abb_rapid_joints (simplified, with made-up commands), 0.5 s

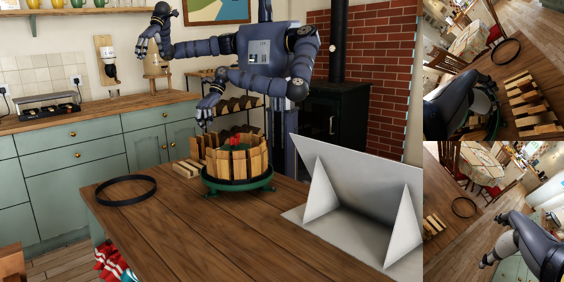R joints 80 56 -42 108 -111 103 -142, 531 -303 495, 0 0 -100, 100 0 0, 96, tips 15 -12 123, 21 106 124, 4 106 125, -13 107 122, -28 104 102. L joints 55 17 -69 102 24 -89 63, 537 -9 205, 0 0 -100, -99 12 0, 21, tips 15 -29 124, 24 -64 125, 7 -65 125, -10 -40 66, -21 -40 59. Torso joints 790. Base. Camera 1550 895 560, -72 -63 -30, -64 77 -7
T_ROB_R: MoveAbsJ [80.2,56.4,-42.2,107.8,-111.3,102.6,-141.5], v10, fine, tool0;
T_ROB_R: g_MoveTo 96.0;
T_ROB_R: Set_thumb [14.9,-12.1,123.1];
T_ROB_R: Set_index [21.1,105.7,124.2];
T_ROB_R: Set_middle [4.0,106.3,125.3];
T_ROB_R: Set_ring [-12.5,106.7,121.6];
T_ROB_R: Set_little [-28.1,104.4,102.2];
T_ROB_L: MoveAbsJ [54.8,17.1,-68.5,102.2,24.2,-89.0,63.2], v10, fine, tool0;
T_ROB_L: g_MoveTo 20.7;
T_ROB_L: Set_thumb [15.1,-28.7,124.5];
T_ROB_L: Set_index [24.1,-64.2,125.3];
T_ROB_L: Set_middle [6.6,-64.6,125.4];
T_ROB_L: Set_ring [-9.7,-40.4,65.7];
T_ROB_L: Set_little [-21.1,-39.5,59.3];
Set_torso [789.6];
Set_base [0.0,0.0,0.0];

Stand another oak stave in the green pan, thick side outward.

T_ROB_R: MoveAbsJ [80.3,56.3,-42.2,107.8,-111.3,102.7,-141.4], v10, fine, tool0;
T_ROB_R: Set_thumb [14.9,-12.0,123.1];
T_ROB_L: MoveAbsJ [54.5,7.3,-72.2,87.7,23.5,-77.7,56.6], v200, fine, tool0;
T_ROB_L: g_MoveTo 21.0;
T_ROB_L: Set_thumb [15.3,-29.0,124.5];
T_ROB_L: Set_middle [6.6,-64.7,125.4];
T_ROB_L: Set_little [-20.8,-39.7,59.4];
